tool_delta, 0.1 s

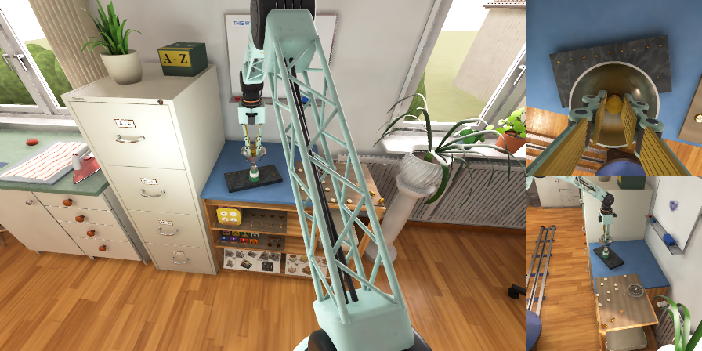R -51 600 978, 0 100 0, 100 0 1, 24. Base. Camera 817, 0 62 79, 100 0 0

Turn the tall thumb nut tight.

R500499499500500509489 B500500500
